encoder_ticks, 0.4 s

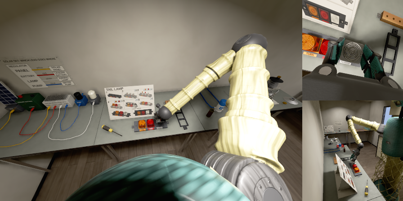R joints 118 48 25 140 -147 -61 -57, 549 -278 116, 49 -12 -86, -23 -97 1, 55. Torso joints 807. Base. Head -22 46. Camera 124 -31 807, 64 -26 -72, -37 -93 0
3393,2595,2328,3640,372,1352,1403,55,807,0,0,2048,1798,2572

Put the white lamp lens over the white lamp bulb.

3341,2580,2337,3631,332,1335,1441,50,808,0,0,2048,1799,2572
